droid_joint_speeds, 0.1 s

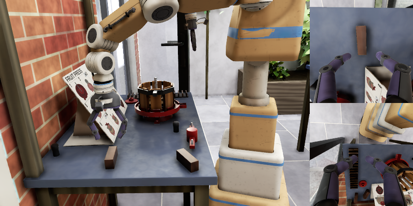R joints 124 36 -117 121 -69 26 66, 313 -241 276, -12 4 -99, -29 95 8, 17, tips 0 -17 146, 0 17 146. L joints 90 43 -126 59 -58 18 -48, 437 475 89, -1 -1 -100, 93 35 -1, 57, tips 0 42 146, 0 -31 147. Torso joints 590. Base. Camera 25 1108 441, 35 -88 -32, -94 -35 -5

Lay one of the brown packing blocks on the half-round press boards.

[-0.01, 0.00, 0.00, 0.00, 0.00, -0.01, 0.00, 0.87, 0.000, 0.000, 0.000, 0.000, 0.000, 0.000, 0.01, -0.03, -0.15, -0.02, 0.12, 0.08, 0.05, 0.64, 0.000, -0.025, 0.000, 0.000, 0.000, 0.000, 0.002, 0.000, 0.000, 0.00]
